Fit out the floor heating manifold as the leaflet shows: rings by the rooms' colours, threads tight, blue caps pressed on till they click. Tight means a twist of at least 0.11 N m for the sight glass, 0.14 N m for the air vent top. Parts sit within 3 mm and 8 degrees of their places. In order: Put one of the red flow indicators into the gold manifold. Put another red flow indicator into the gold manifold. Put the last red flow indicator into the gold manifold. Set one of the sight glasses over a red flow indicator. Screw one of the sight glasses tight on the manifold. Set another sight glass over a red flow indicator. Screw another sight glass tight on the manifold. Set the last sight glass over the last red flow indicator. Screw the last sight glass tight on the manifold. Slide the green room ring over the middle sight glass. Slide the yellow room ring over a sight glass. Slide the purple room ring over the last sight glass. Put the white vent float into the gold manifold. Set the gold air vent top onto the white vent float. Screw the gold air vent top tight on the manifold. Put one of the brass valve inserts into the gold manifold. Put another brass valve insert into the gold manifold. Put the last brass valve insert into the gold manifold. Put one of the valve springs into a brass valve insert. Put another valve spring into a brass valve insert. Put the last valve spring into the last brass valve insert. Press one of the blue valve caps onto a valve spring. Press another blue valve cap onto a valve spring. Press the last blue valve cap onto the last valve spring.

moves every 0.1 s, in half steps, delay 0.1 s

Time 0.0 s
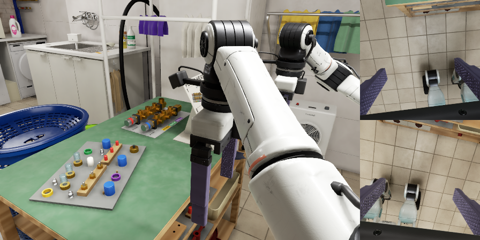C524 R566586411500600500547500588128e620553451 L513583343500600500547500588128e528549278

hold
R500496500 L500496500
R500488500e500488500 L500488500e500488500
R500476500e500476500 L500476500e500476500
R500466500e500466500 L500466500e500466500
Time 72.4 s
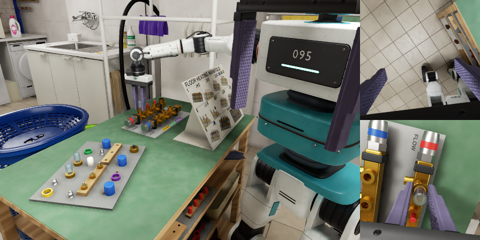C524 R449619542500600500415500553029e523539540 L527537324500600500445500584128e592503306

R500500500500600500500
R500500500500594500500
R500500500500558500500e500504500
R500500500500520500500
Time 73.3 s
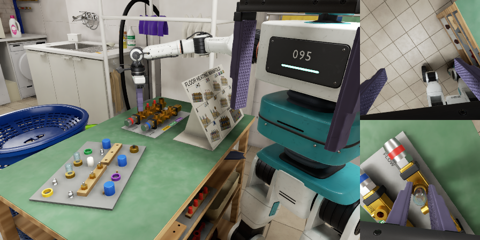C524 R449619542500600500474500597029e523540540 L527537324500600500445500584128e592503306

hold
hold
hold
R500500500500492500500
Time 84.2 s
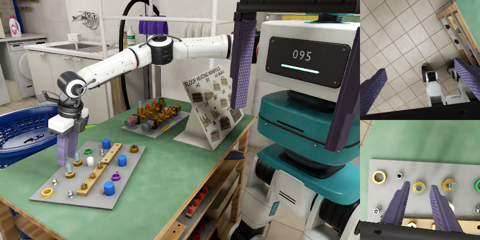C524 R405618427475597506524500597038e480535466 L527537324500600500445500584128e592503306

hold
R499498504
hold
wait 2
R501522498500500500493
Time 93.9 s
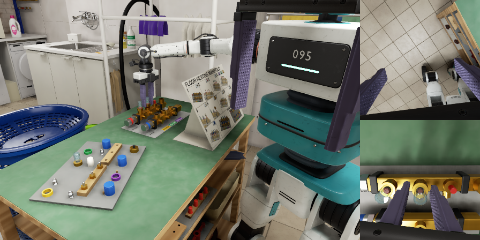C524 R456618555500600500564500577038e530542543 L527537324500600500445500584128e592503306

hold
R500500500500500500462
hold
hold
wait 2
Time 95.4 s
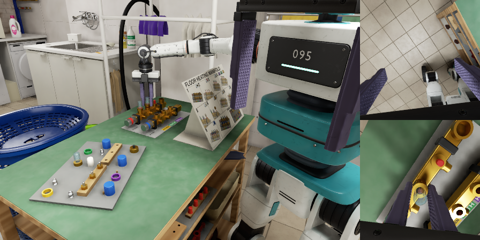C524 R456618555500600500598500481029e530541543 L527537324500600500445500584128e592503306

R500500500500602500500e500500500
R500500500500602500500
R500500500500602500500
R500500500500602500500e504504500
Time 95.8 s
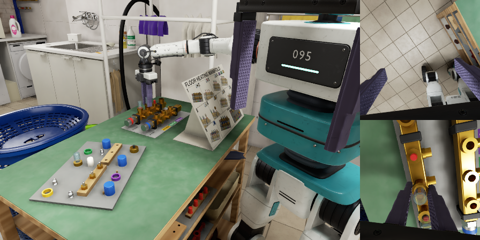C524 R456618555500600500556500417029e530541543 L527537324500600500445500584128e592503306

R501500498500600500500
R501500498500600500500
R501500498500602500500e500506500
R501500498500602500500
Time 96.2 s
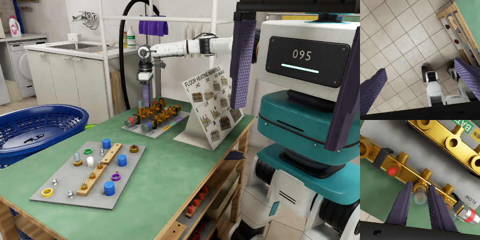C524 R456618555500600500483500402029e530541543 L527537324500600500445500584128e592503306

R501500498500602500500
R501500498500602500500e500502500
R501500498500602500500
R501500498500602500500
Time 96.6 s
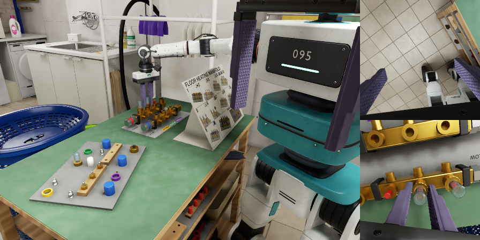C524 R456618555500600500418500443029e530542543 L527537324500600500445500584128e592503306

R501500498501602498500e496502499
R501500498500602500500
R501500498500602500500
R501500498500600500500e500502500
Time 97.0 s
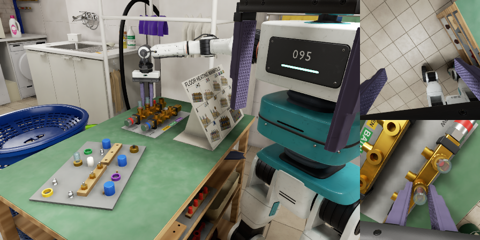C524 R456618555500600500401500517029e530543543 L527537324500600500445500584128e592503306

R499500497500600500500
R499500497500602500500e496506499
R499500497500602500500
R499500497500602500500
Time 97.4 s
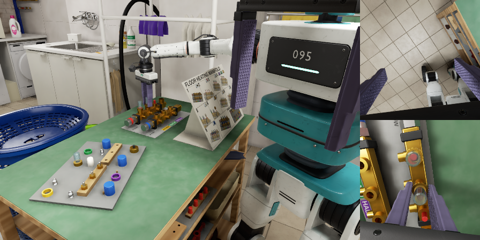C524 R457619555500600500442500581029e530543543 L527537324500600500445500584128e592503306

R499500497500586500500
R499500497500546500500e503508499
hold
hold
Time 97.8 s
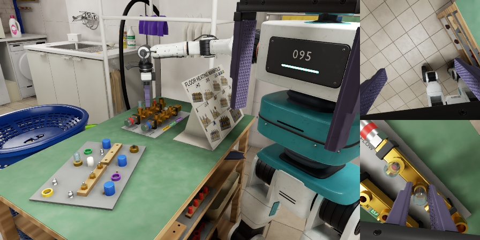C524 R457619555500600500488500599029e530543542 L527537324500600500445500584128e592503306

R498500499499500502514
R498500499500500500509
R498500499500498500500
hold
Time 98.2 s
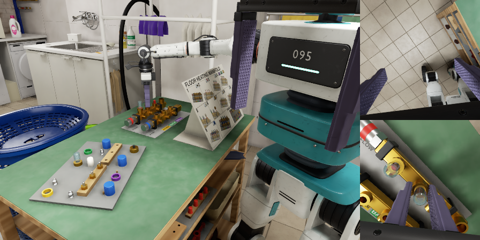C524 R456618555500600500488500599041e530544542 L527537324500600500445500584128e592503306

hold
hold
R500500500500498500500
R500500500500466500500
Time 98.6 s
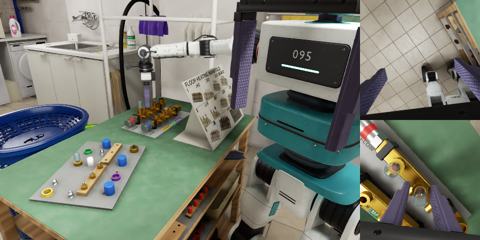C524 R456619555500600500487500599038e530544542 L527537324500600500445500584128e592503306

R500500500500424500500
R500500500500404500500
R500500500500400500500e500502500
R500500500500398500500
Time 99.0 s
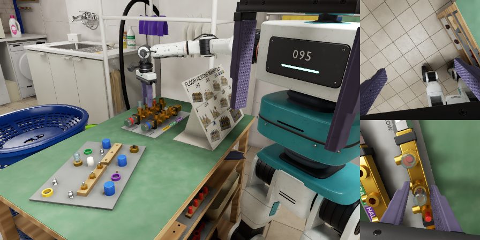C524 R456619555500600500436500577038e530542542 L527537324500600500445500584128e592503306

R500500500500398500500
R500500500500398500500e500500500
R500500500500400500500
R502500501500400500500
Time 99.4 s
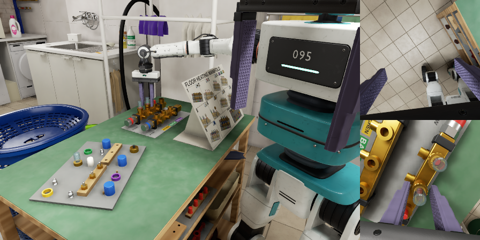C524 R456619555500600500400500509038e530542542 L527537324500600500445500584128e592503306

R500500500500398500500e500500500
R500500500500398500500
R500500500500400500500
R500500500500400500500e500502500
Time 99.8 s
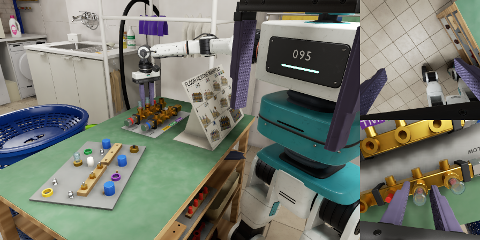C524 R456619555500600500422500437038e530542543 L527537324500600500445500584128e592503306

R500500500498400499500
R500502500498400499500
R500500500500398500500e500504500
R500500500499398502500
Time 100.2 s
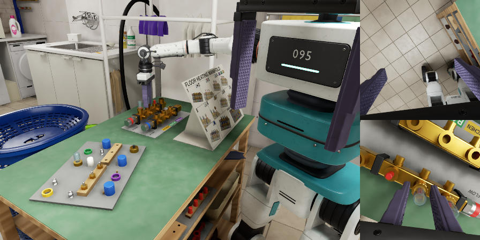C524 R456619555501600500488500401038e530541542 L527537324500600500445500584128e592503306

R500500500499400502500
R500500500500400500500
R500500500501398498500e496500499
R500500500500398500500
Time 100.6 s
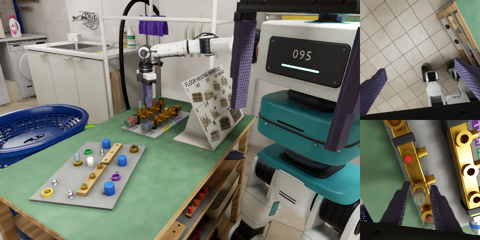C524 R456619555500600500561500421038e530541543 L527537324500600500445500584128e592503306

R500500500500400500500
R500500500500400500500e500498500
R500500500500398500500
R500500500500398500500e500502500
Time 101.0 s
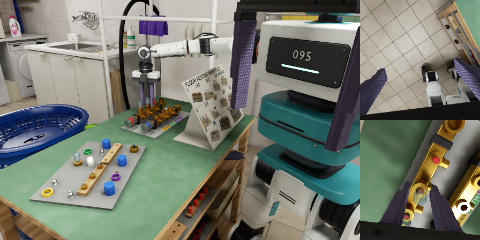C524 R456619555500600500599500487038e530541543 L527537324500600500445500584128e592503306

R500500500500400500500
R500500500500400500500e500502500
R500500500501398498500
R500500500501398498500
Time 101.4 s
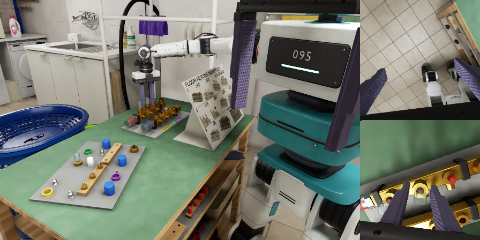C524 R456619555500600500580500560038e530541543 L527537324500600500445500584128e592503306

R500500500500402500500e500500500
R500500500500434500500
hold
R500500500500496500500
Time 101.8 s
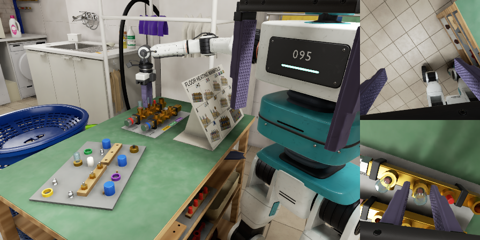C524 R456619555500600500533500594038e530541543 L527537324500600500445500584128e592503306

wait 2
R500500500500502500462
hold
R500500500500500500500
hold
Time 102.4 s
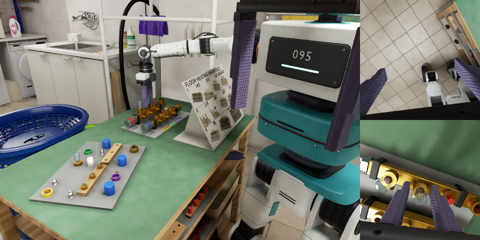C524 R456619555500600500534500594038e530541543 L527537324500600500445500584128e592503306

hold
hold
R500500500500502500500
R500500500500536500500
R498500499500582500500e503504499
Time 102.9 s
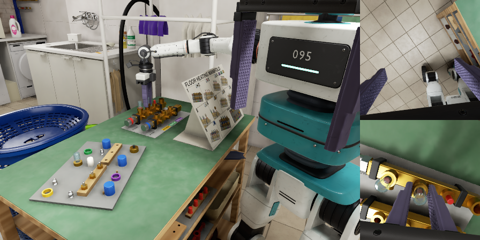C524 R456619555500600500534500594029e530541543 L527537324500600500445500584128e592503306

R498500499500604500500
R500500500500608500500
R500500500500608500500e500502500
R500500500500608500500
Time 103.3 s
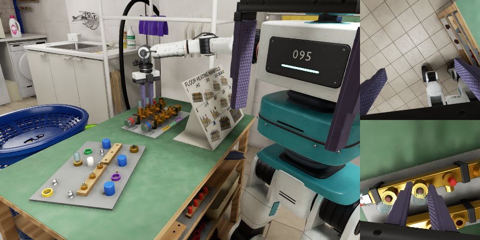C524 R456619555500600500587500549029e530541543 L527537324500600500445500584128e592503306

R500500500500608500500
R500500500500608500500e498504499
R500500500500608500500
R500500500500608500500
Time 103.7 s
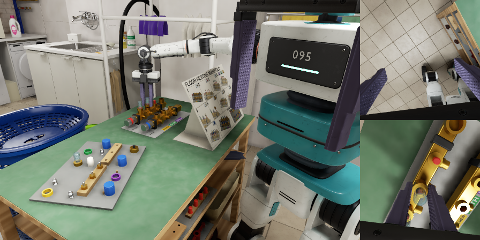C524 R456619555500600500595500469029e530541543 L527537324500600500445500584128e592503306

R500500500500608500500e500502500
R500500500500608500500
R501500498500608500500e502502501
R501500498500608500500
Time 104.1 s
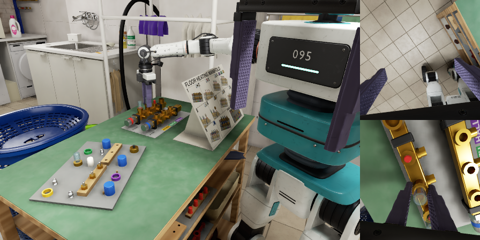C524 R456619555500600500541500409029e530541543 L527537324500600500445500584128e592503306

R501500498500608500500e500506500
R501500498500608500500
R501500498500608500500
R501500498500608500500e500504500
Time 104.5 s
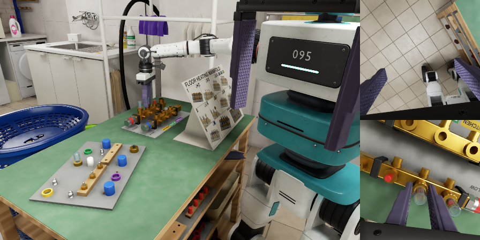C524 R456619555500600500461500408029e530542543 L527537324500600500445500584128e592503306

R501500498500608500500
R501500498500608500500
R501500498500608500500e500502500
R501500498500608500500
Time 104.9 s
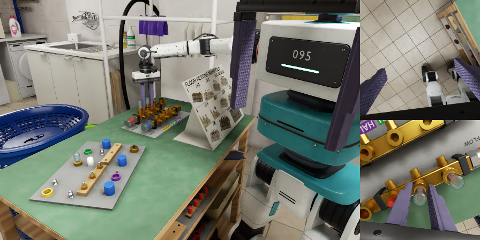C524 R456619555500600500406500467029e530542543 L527537324500600500445500584128e592503306

R501500498498608499500e498504499
R501500498498608499500
R501500498500608500500e500502500
R499500497500608500500
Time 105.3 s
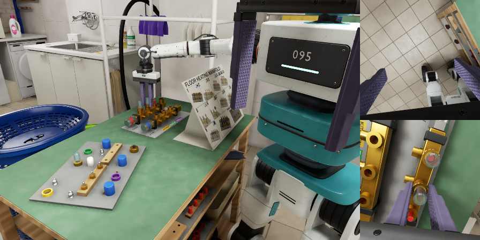C524 R456619555500600500412500547029e530543543 L527537324500600500445500584128e592503306

R499500497500608500500e496504499
R499500497500606500500
R499500497500572500500
hold
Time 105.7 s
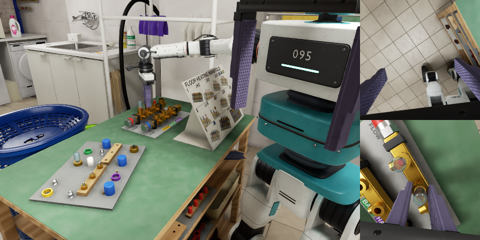C524 R456619555500600500475500597029e530543542 L527537324500600500445500584128e592503306

R499500497500504500500
hold
R498500499500500500515
R498500499500498500510
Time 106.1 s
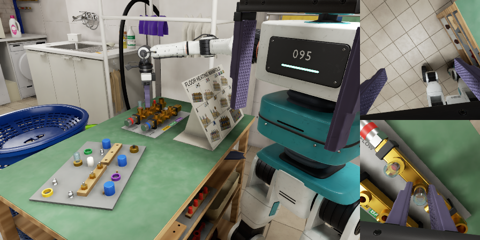C524 R456619555500600500487500599029e530543542 L527537324500600500445500584128e592503306

hold
hold
R502500501500500500500
hold
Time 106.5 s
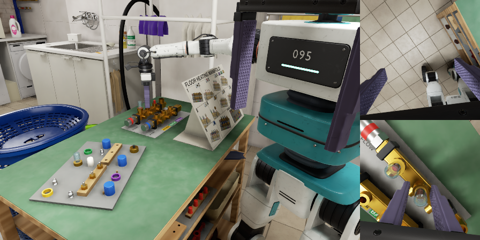C524 R456619555500600500486500599039e530543542 L527537324500600500445500584128e592503306

R502500501500498500500
R500500500500462500500
R500500500500418500500e500504500
R500500500500398500500
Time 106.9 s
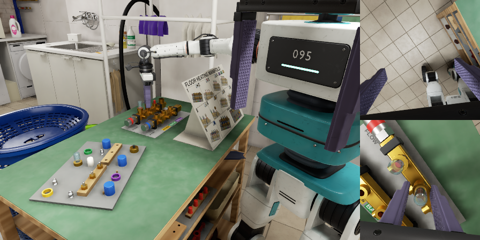C524 R456619555500600500466500594039e530542543 L527537324500600500445500584128e592503306

R500500500500394500500
R500500500500392500500e500500500
R498500499500390500500
R500500500500392500500e500504500
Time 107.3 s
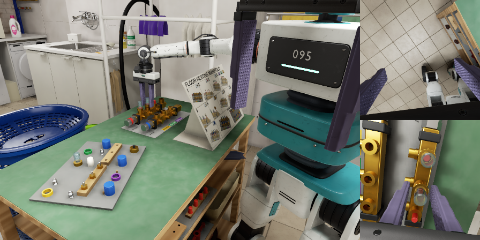C524 R456619555500600500408500539039e530543543 L527537324500600500445500584128e592503306

R500500500500392500500
R500500500498392499500
R500500500500392500500e502496501
R500500500499392502500
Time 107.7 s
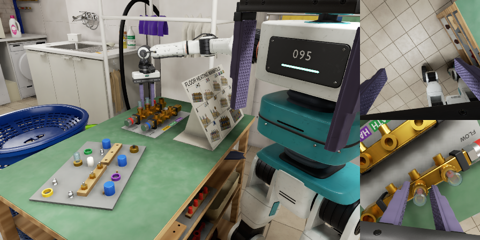C524 R456619555501600500409501459039e530542542 L527537324500600500445500584128e592503306

R500500500500392500500e500502500
R500500500500392500500
R498500499500392500500
R500500500500392500500e500502500
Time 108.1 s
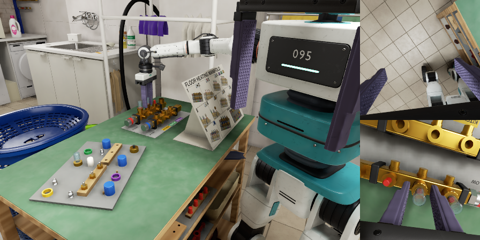C524 R456619555500600500469500405039e530542543 L527537324500600500445500584128e592503306

R500500500498392499500
R500500500498392499500
R500500500500392500500e500502500
R500500500500392500500
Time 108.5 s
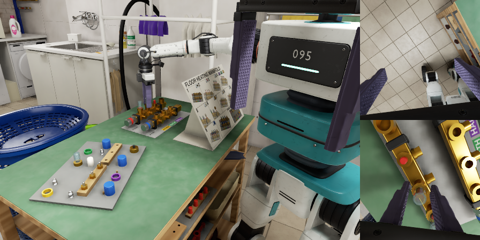C524 R456619555500600500549500413039e530541543 L527537324500600500445500584128e592503306

R500500500500392500500
R500500500500392500500e500498500
R500500500500392500500
R500500500500392500500e500502500
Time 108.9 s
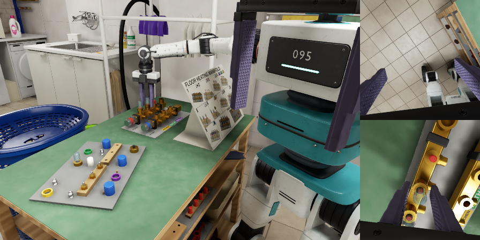C524 R456619555500600500597500478039e530541543 L527537324500600500445500584128e592503306

R500500500500392500500
R502500501500392500500
R500500500500392500500e500502500
R498500499500392500500
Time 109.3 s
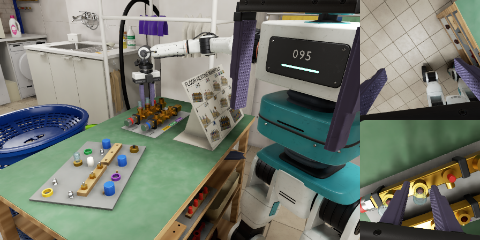C524 R457619555500600500582500557039e530541543 L527537324500600500445500584128e592503306

R500500500500396500500
R502500501501430498500e496504499
R500500500500472500500
hold
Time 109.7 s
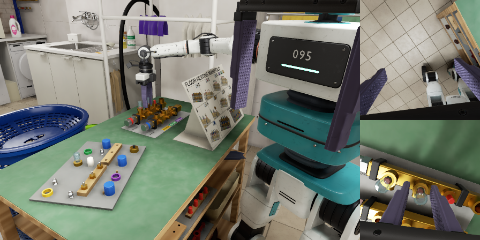C524 R456619555500600500534500594039e530541543 L527537324500600500445500584128e592503306

hold
R500500500500502500461
hold
hold
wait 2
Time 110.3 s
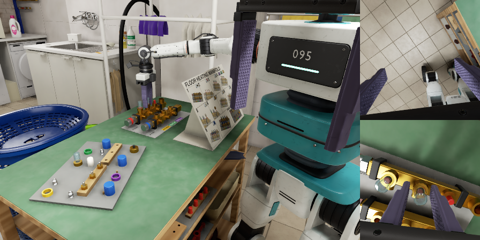C524 R456619555500600500534500594039e530542543 L527537324500600500445500584128e592503306

hold
R500500500500502500500
R500500500500536500500
R500500500500580500500
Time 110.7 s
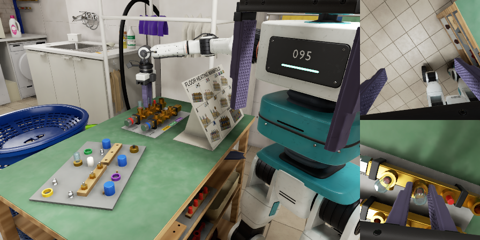C524 R456619555500600500538500593029e530542543 L527537324500600500445500584128e592503306

R500500500500604500500
R500500500500608500500e500500500
R500500500500608500500
R500500500500608500500e498506499
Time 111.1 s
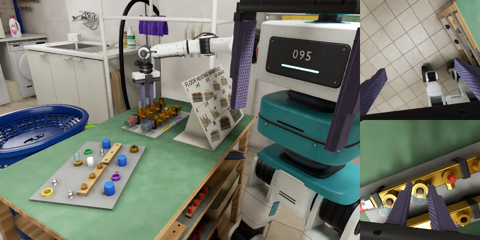C524 R456619555500600500592500540029e530541543 L527537324500600500445500584128e592503306

R500500500500608500500
R500500500500608500500
R500500500500608500500e500500500
R500500500500608500500
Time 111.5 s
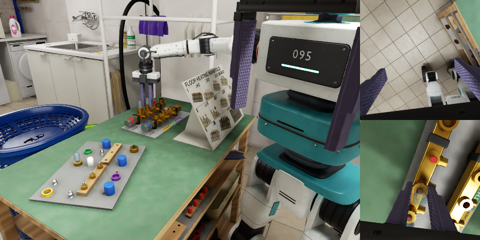C524 R456619555500600500591500459029e530541543 L527537324500600500445500584128e592503306

R500500500500608500500e498506499
R500500500500608500500
R501500498500608500500
R501500498500608500500e500504500
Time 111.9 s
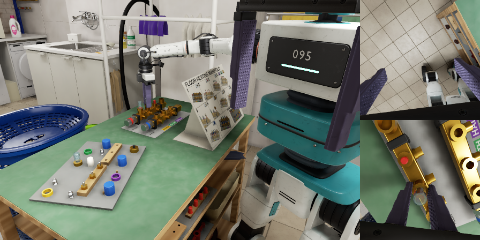C524 R456619555500600500532500405029e530542543 L527537324500600500445500584128e592503306

R501500498500608500500
R501500498500610500500
R501500498500608500500e500504500
R501500498500608500500
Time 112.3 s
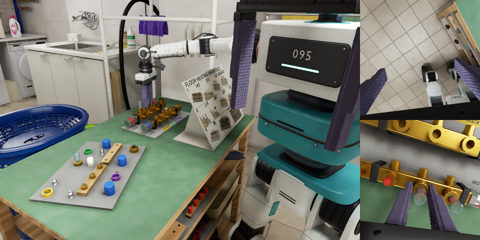C524 R456619555500600500451500413029e530542543 L527537324500600500445500584128e592503306

R501500498500608500500
R501500498500608500500e500502500
R501500498500608500500
R501500498500608500500e500504500
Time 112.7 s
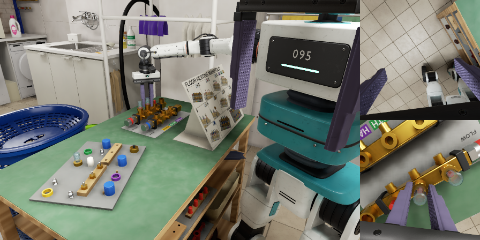C524 R456619555500600500403500477029e530542543 L527537324500600500445500584128e592503306

R501500498500608500500
R501500498500608500500e500504500
R501500498500608500500
R501500498500608500500
